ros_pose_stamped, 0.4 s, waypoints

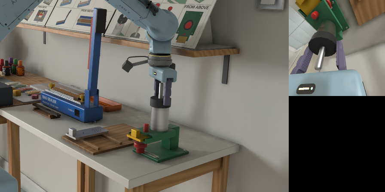R 650 -12 165, 0 -1 -100, 37 93 0, 58. Base. Camera -140 -811 425, 66 72 -23, 74 -67 5
pose: {position: {x: 0.6505, y: -0.0124, z: 0.1654}, orientation: {x: 0.190, y: 0.982, z: -0.003, w: 0.003}}
gripper: {position: 0.0576}
base: {forward: 0.0000, left: 0.0000, turn_left: 0.000}

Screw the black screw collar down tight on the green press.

pose: {position: {x: 0.6552, y: -0.0153, z: 0.1643}, orientation: {x: 0.309, y: 0.951, z: 0.001, w: 0.002}}
gripper: {position: 0.0707}
base: {forward: 0.0000, left: 0.0005, turn_left: 0.000}
